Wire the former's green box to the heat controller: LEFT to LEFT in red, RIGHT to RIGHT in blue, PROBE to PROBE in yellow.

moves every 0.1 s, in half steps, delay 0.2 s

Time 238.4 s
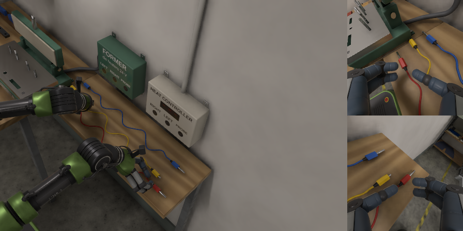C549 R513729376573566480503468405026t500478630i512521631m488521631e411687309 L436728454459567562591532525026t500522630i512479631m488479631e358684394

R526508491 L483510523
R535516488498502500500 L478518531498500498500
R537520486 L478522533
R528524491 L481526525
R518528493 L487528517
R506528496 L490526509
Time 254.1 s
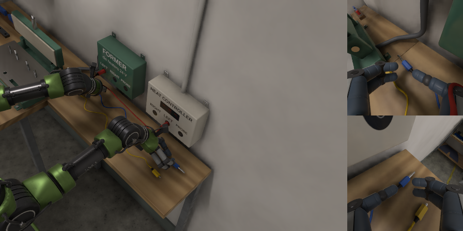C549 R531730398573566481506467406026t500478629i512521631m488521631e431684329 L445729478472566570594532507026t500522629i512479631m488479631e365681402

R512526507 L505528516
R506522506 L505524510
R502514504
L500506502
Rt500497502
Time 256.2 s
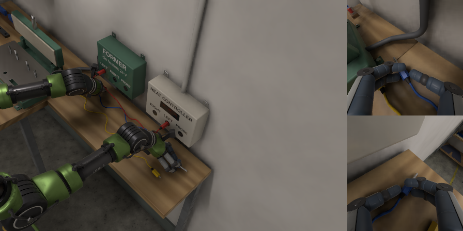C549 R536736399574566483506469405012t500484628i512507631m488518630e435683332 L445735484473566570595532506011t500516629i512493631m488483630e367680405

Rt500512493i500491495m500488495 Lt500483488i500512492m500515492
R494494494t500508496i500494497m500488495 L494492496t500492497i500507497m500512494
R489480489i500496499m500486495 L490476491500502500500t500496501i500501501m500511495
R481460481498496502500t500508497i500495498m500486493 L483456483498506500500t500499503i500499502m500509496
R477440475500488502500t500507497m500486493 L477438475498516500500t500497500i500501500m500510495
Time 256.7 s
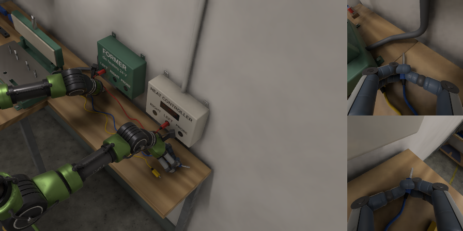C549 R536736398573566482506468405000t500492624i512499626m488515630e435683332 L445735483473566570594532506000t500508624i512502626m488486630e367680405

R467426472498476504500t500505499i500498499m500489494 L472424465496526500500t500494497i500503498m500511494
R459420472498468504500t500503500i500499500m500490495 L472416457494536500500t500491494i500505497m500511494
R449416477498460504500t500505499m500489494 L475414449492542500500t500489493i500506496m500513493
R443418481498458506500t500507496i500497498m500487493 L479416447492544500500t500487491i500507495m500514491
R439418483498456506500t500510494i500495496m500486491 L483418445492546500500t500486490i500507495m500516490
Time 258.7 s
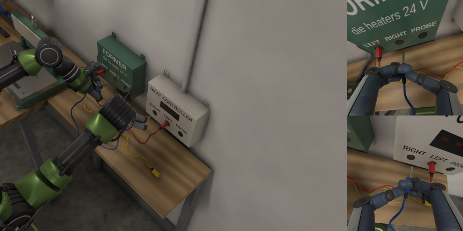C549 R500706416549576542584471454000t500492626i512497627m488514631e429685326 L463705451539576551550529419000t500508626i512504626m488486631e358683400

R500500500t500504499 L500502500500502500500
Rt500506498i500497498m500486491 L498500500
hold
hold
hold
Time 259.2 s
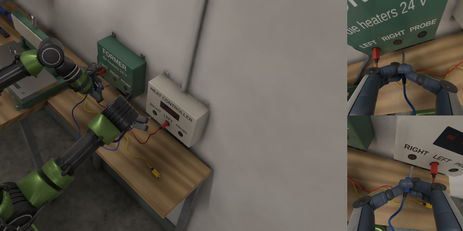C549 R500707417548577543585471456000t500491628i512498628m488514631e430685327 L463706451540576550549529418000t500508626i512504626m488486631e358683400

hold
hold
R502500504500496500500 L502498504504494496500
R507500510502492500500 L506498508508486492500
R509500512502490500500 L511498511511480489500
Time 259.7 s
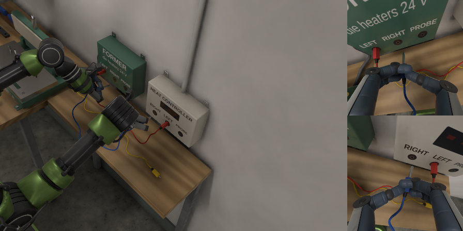C549 R500707417548577543585471456000t500491628i512498628m488514631e430685327 L463706451540577550549529418000t500508626i512504626m488486631e358683400

R511500511502490500500 L511498513513480489500
R511498511500492500500 L513496513511484489500
R509498512500494502500 L511498513508488494500
R509498512 L511498513
R507498510 L509498512502496498500
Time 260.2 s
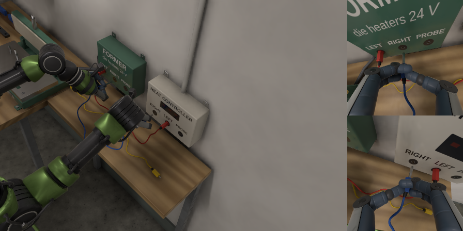C549 R502707419545576546588472461000t500491628i512498628m488514631e432684329 L466706454538570561561531427000t500508626i512504626m488486631e358684399

R509498510 L509498512
R509498510 L509498510
R511498511 L511498511
R511500513 L513500511
R511500515 L513500515
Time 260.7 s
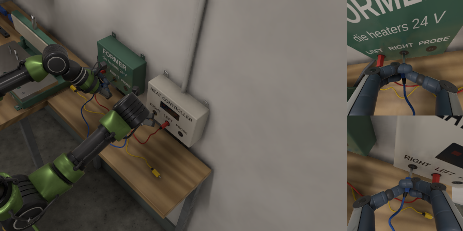C549 R504707422544577547588473462000t500491628i512498628m488514631e435683331 L468706457537569562563531428000t500508626i512504626m488486631e360683400

R513500515 L515500515
R515498517t500507496i500496497m500485490 L513498515
R515498519t500509495i500495496m500484489 L515498517
R517498519t500511494i500493495m500483489 L513502517
R513500517t500512493i500492494m500481487 L513500515
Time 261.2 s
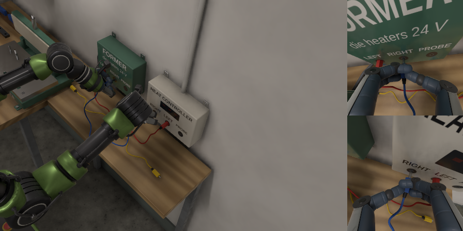C549 R506707423544577547588473462000t500491628i512497628m488514631e437682334 L470705459537569562563531428000t500508626i512504626m488486631e363682402

R515498517t500514492i500491493m500480486 L515498517
R515500519t500515490i500491492m500478485 L515498517
R517500521t500515491i500491493 L515500519
R515500521 L515500519
R513500517 L515500517
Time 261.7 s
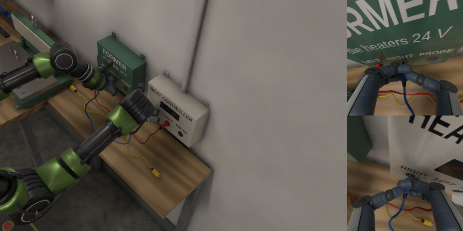C549 R508707425544577547588473461000t500492627i512495627m488514630e439681336 L472706461537569562563531428000t500508626i512504626m488486631e365681403

R511500515 L513500515
R507500512 L509500512t500484489m500520488
R504498508 L504500506
Rt500513493m500478484
L500500504
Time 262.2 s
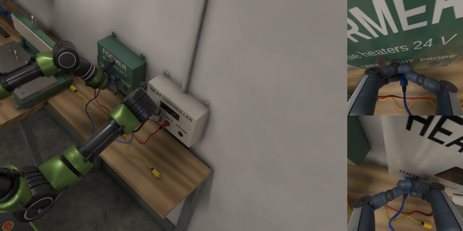C549 R509707427544577546588473461000t500492626i512495626m488514630e440680337 L474706463537569562563531429000t500508626i512504626m488486631e366680404

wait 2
L500500502t500488492i500506496m500516491
L498498500t500496498i500502499m500506498
Lt500501500i500499500m500499500
L498500498t500502500i500498500m500498500
L494502494504508496500t500503499i500497499m500496500
L487504487506516494500t500504500i500496500m500495500
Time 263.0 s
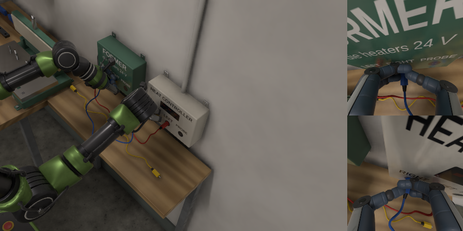C549 R509707427544577546588473461000t500492626i512495626m488514630e440681337 L474705463537569562563531428000t500508627i512503627m488486631e366680404

L481504481510522491500t500511502i500483502m500489500
L477504479512524491500i500484503m500493500
L479506479512524491500t500508502i500482503m500498499
L479506483512524493500m500502499
L485504489t500502501
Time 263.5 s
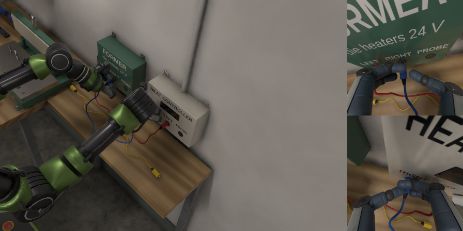C549 R509707427544577546588473461000t500492626i512495626m488514630e440681337 L472706460546564561556532424017t500518628i512490628m488477632e360683401

Li500497501
hold
Rt500513494m500477483
L500500500
hold
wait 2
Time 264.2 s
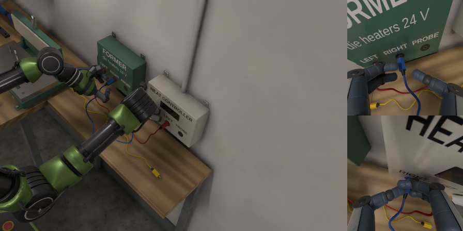C549 R509707427544577546588473461000t500492626i512495626m488514630e440681337 L469707457554560559549534420026t500522629i512479631m488479631e355684399

L500500500
hold
L500502502
L500500502
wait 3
Lt500496500i500505500m500505500
hold
Rt500512495m500477482 Lt500495500i500505500m500505500
Lt500495500i500505500m500505500
Lt500496500i500505500m500505500
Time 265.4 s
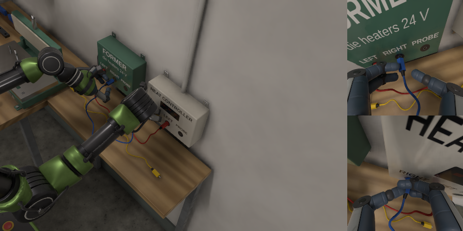C549 R509707427544577546588473461000t500492626i512495626m488514630e440681337 L470707457554560559549534420020t500519629i512482631m488482631e356684399

Lt500496500i500505500m500505500
Lt500496501i500500499m500505500
Lt500496501i500499500m500505500
L500502500t500495500m500505500
Lt500495500m500500499
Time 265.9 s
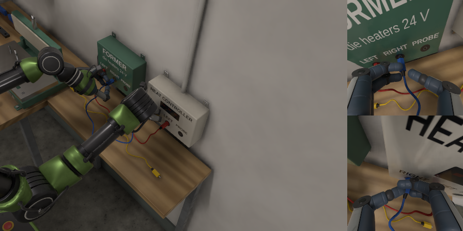C549 R509707427544577546588473461000t500492627i512495626m488514630e440681337 L470706457554560559549534420010t500514629i512487631m488488631e356684399

Lt500494500
Lt500495500m500499499
Lt500499500i500501500m500501500
L502500504t500493494i500507497m500508497
L506500508t500486488i500514493m500514493
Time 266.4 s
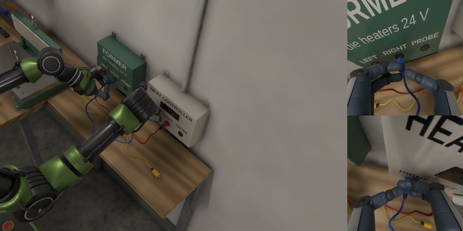C549 R509707427544577546588473461000t500492627i512495626m488514630e440681337 L470707457554560559549534420002t500506630i512485631m488488631e356684399

L508502508t500481482i500518489m500518489
Rm500477481 L509502510t500482485i500517491
L511502511m500516490
L511500513i500508497
L511500515
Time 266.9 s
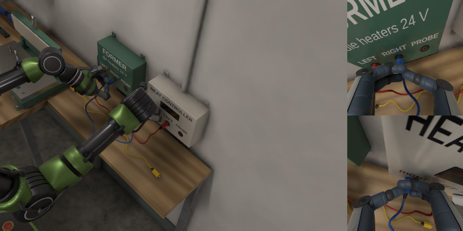C549 R509707427544577546588473461000t500492627i512495627m488514630e440681337 L470707458554560559549534420000t500503626i512496625m488490630e356684400

L513500517500500498500
L513498517
L513498517
L513498519
hold
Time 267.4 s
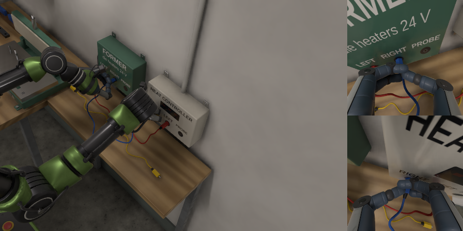C549 R509707427544577546588473461000t500492627i512495627m488514630e440680337 L472707459555560558549534419000t500503626i512497626m488490630e358683401

L507498514
L507498512
hold
hold
R502500504t500510497i500493495 L504500506t500486490i500505498m500516492
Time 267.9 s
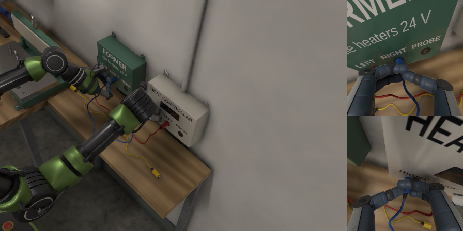C549 R509707427544577546588473461000t500492627i512495627m488514630e440680337 L472707459555560558548534419000t500503626i512497626m488490629e358683401

R500498502t500507500i500496497m500480484 L502500502t500488493i500502499m500514494
R498500500t500504501i500498498m500483487 L500500500t500491496i500499501m500511496
R498500498t500504500i500499499m500485489 Lt500493496i500498501m500510496
Rt500503500i500500499m500486491 L500502500t500494497m500509497
R498500500i500500499m500487492 Lt500495497i500499501
Rm500488493 Lt500496498i500499501m500508497
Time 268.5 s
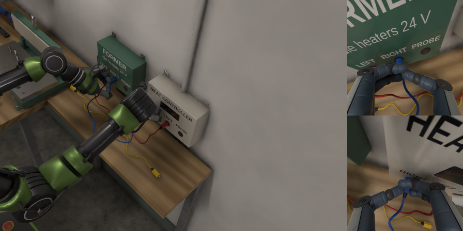C549 R509707427544577547588473462000t500491628i512496628m488514631e440681336 L472707459555560559549534420000t500502627i512495627m488489630e357683401

Rt500502499i500500499m500489493
Rt500502500 Li500499501m500508497
Rm500489494 Lt500497498
Rt500501500i500499500m500494497 Lt500499499i500497501m500506498
Rt500501500i500499500m500499500 Lt500507501i500492502m500500499
Rt500499500i500501500m500502500 Lt500516502i500487503m500493500
Rt500497500i500503500m500503500 Lt500518502i500486503m500491500
Rt500495500i500505500m500504500 L500500502i500485504m500491500
Rt500491501i500513501m500508500 Li500487503m500492500
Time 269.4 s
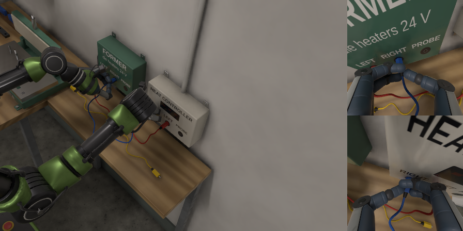C549 R509707427544577547588473462000t500491628i512498629m488515631e440681336 L472707459555560559549534420003t500508628i512491627m488486630e357683400

Rt500486501i500519502m500510500 Li500489503
Rt500490501i500522502m500505499 Li500491503m500494501
Rt500496500i500523503m500500499 Li500500501m500499501
Ri500520503m500497499 Li500504500m500502501
R500494496500502498500t500501500i500516503m500497500 L496494494500498500500i500505499
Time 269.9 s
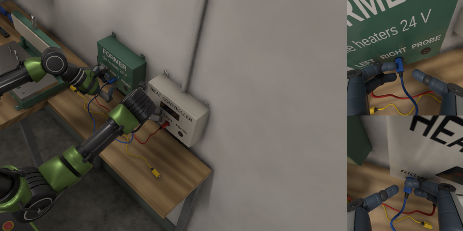C549 R509707427544577547588473462023t500478629i512510627m488525631e439681336 L472707459555560559549534420029t500522629i512474631m488477630e357683400

R493486490500508498500i500513503 L489486487500492500500
R483474483500516498500i500509503 L481476479498484500500
R473466471500524498500i500504502 L473468471498478500500i500501500
R468464462502530498500i500493500 L463466474498470500500
R472470455502536496500i500490499 L457472480498466500500
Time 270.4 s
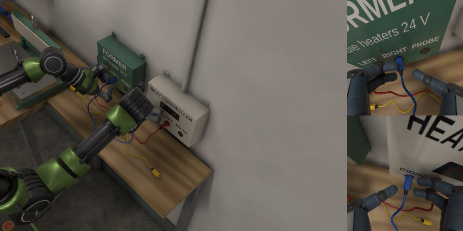C549 R508706425547576545586472458031t500478629i512531631m488521631e438682335 L471706457553560560552534421027t500522629i512478631m488478631e356684399

R483480451502540496500 L452482492498460500500
R497494448500544494500i500494499 L450492503496458500500
R505504448500546494500i500497500 L451500513496456500500
R509508445500546494500 L449506517496456500500
R509508445502546494500 L447508519498456500500
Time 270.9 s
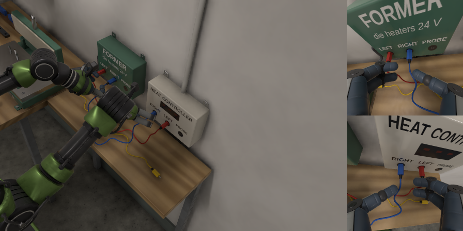C549 R504700416558575532572470438027t500478629i512522630m488521631e430685328 L462701455537561570569533435026t500522629i512479631m488479631e352685396

R509508445502546494500 L447508521498456500500
R507510446502546494500 L447508521498456500500
R509510447500546494500 L447510521496456500500
R509512447500546496500 L449514523496456502500
R511514449500548494500 L453518522496456502500
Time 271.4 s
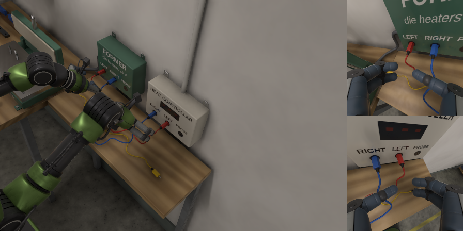C549 R506702406568572514550469419026t500478629i512521631m488521631e424686322 L452703458516563576584531456026t500522629i512479631m488479631e350685394

R512526455502548494500 L459530524496456500500
R514546463500546494500 L465544526496454500500
R517568473500546494500 L475560527498456500500
R519584483500546494500 L483574527498456500500
R518588491502544494500 L493580524498460500500
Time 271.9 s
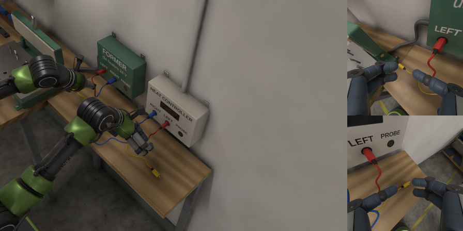C549 R509706395571570490519468407026t500478629i512521631m488521631e421686320 L442707463492565575594531484026t500522629i512479631m488479631e352685395

R514580497502540496500 L499576522498462500500
R510566501502534496500 L503564516498468500500
R506548506502526496500 L503548510498474500500
R504534506500518498500 L502532506498482500500
R502518504500512498500 L502520502498488500500
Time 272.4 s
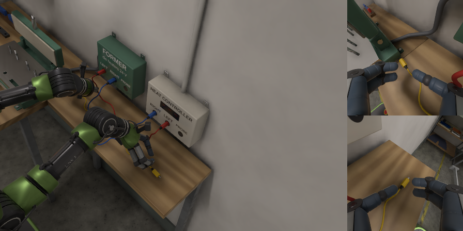C549 R513724392566568467486468406026t500478629i512521631m488521631e423686324 L439723469468567567594531514026t500522629i512479631m488479631e360683398

R500510500 L502510502
R498504500500504500500
hold
hold
hold
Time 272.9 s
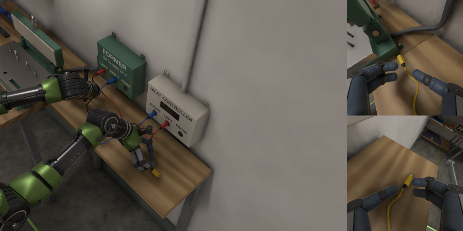C549 R514729393563567461477468408026t500478629i512521631m488521631e425685327 L440728469462567563592532522026t500522629i512479631m488479631e364682400

hold
hold
L498498498
L496498498
hold
R498500498
L498498498
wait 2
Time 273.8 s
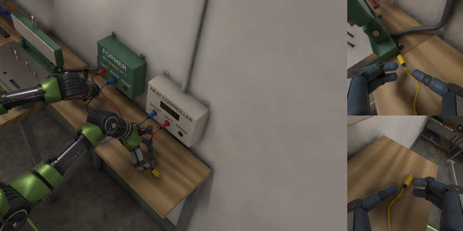C549 R514729393563567461477468408026t500478629i512521631m488521631e425685327 L440728469462567563592532522026t500522629i512479631m488479631e364682399

R508506494 L491504510
R513514489 L483510523
R517522487 L478516533
R515524489 L476520535
R512524491 L481526527
R508524494 L485530519
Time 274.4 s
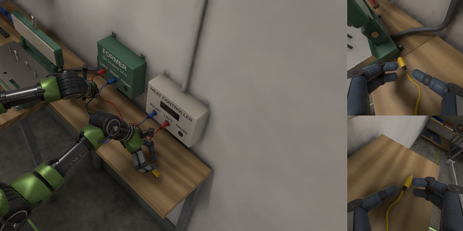C549 R516731391563567461477468408026t500478629i512521631m488521631e426685327 L438729472462567563592532522026t500522629i512479631m488479631e363682400

R504522494 L491528510
R504518496 L494522506
hold
R500510496
Rt500498502 L498506500
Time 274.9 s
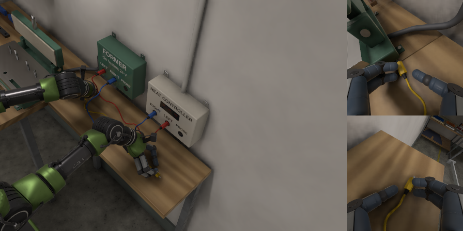C549 R518735391563567461477468408025t500479628i512521631m488521631e426685327 L435735476462567563592532522026t500522629i512479631m488479631e362682401

hold
Rt500497503 Lt500502502
Rt500496503
Rt500502502i500495500m500495500 Lt500497502i500505500m500505500
Rt500503502
Ri500495500m500495500 Lt500496501i500505500m500505500
Rt500503501i500495500m500495500 Lt500496501i500505500m500500499
